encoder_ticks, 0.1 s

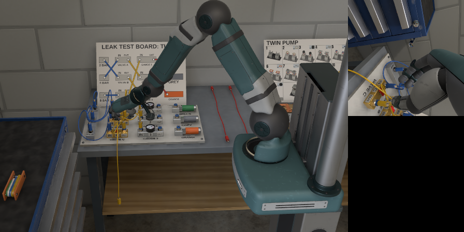R joints 37 30 118 -17 -47, 509 -359 956, 0 -55 -84, 100 -3 1, 26, tips 15 26 124, 24 67 125, 6 68 126. Torso joints 661. Base. Camera 408 1036 1797, -6 -85 -52, -100 6 0
2472,2392,3389,1857,1516,26,15,26,124,24,67,125,6,68,126,661,0,0,2048

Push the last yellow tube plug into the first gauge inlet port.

2433,2387,3478,1765,1492,27,15,27,124,24,68,125,6,68,126,660,0,0,2048
